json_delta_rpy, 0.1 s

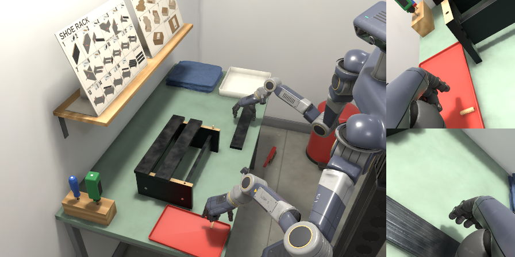R 481 -413 59, 0 0 -100, 100 1 0, 81, tips 15 -1 124, 21 94 126, 4 94 126, -12 95 121, -27 96 107. L 450 247 67, 0 -2 -100, -99 -17 0, 61, tips 15 6 124, 15 -97 126, 6 -44 75, -10 -40 67, -22 -39 59. Base. Camera 289 1013 1093, 25 -75 -62, -95 -32 0

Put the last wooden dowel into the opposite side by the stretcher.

{"left": {"position": {"x": 1.2, "y": 0.2, "z": -4.3}, "rotation": {"roll": -2.4, "pitch": 0.0, "yaw": -1.2}, "grip": 0.48, "thumb": {"thumb_x": 0.1, "thumb_y": -2.3, "thumb_z": -2.9}}}
